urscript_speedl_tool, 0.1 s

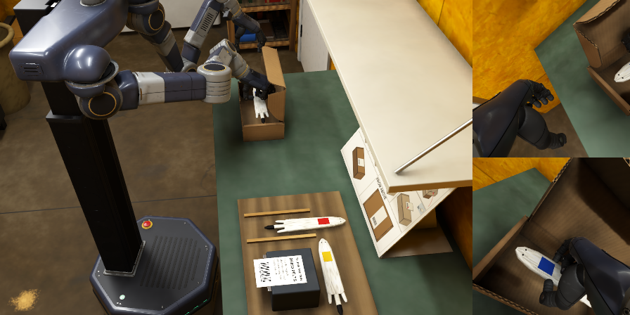R 30 983 1390, -1 100 0, 100 1 5, 19, tips 17 23 106, 17 69 107, 6 45 63, -10 43 56, -22 42 51. L 1 898 1608, -9 100 -1, -100 -9 -4, 66, tips 15 -6 125, 21 -87 126, 4 -87 126, -13 -87 121, -28 -90 109. Base. Camera 1870, -3 67 74, 100 5 0

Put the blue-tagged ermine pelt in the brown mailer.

speedl(in_tool([0.005, 0.004, 0.108, -0.03, 0.04, 0.02]), a=5) # right
rq_move(245) # right
set_thumb([0.000, 0.000, 0.000]) # right
set_index([0.000, 0.000, 0.000]) # right
set_middle([0.000, 0.000, 0.000]) # right
set_ring([0.000, 0.000, 0.000]) # right
set_little([0.000, 0.000, 0.000]) # right
speedl(in_tool([0.000, 0.000, 0.000, 0.00, 0.00, 0.00]), a=5) # left
rq_move(80) # left
set_thumb([0.000, 0.000, 0.000]) # left
set_index([0.000, 0.000, 0.000]) # left
set_middle([0.000, 0.000, 0.000]) # left
set_ring([0.000, 0.000, 0.000]) # left
set_little([0.000, 0.000, 0.000]) # left
set_base([0.000, 0.000, 0.00])
